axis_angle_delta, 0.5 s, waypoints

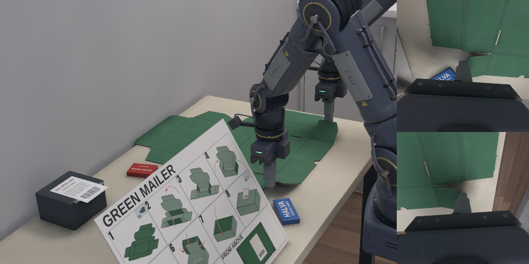R 427 -207 37, 0 0 -100, 10 -100 0, 0. L 390 182 38, 0 0 -100, 10 -100 0, 0. Base. Camera -305 1340 832, 55 -71 -44, -81 -59 -6

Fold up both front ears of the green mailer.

right position: -0.4 5.0 3.7; rotation: 1.00 0.08 0.02 7.7; gripper: 0.1
left position: 0.5 -5.0 3.7; rotation: -1.00 -0.08 0.00 7.5
base: 0.0 0.0 0.0
